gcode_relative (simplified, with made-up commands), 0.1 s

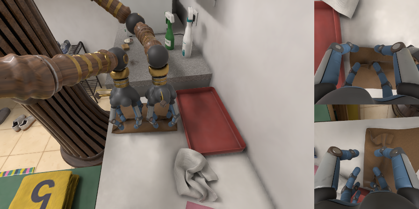R 556 -125 881, 13 -29 -95, 36 90 -23, 69, tips 0 -44 179, 45 0 179, 0 44 179, -44 0 179. L 697 -68 880, 13 -28 -95, -36 -91 21, 69, tips 0 45 179, 45 0 179, 0 -44 179, -44 0 179. Base. Camera 834 -444 1419, -26 62 -74, 94 33 -5

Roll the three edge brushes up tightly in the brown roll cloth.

T1 G91 G1 X0.0 Y0.1 Z-1.4 A0.0 B0.0 C0.0 S69.2
T2 G91 G1 X0.1 Y-0.1 Z-1.1 A0.0 B0.0 C0.0 S69.4
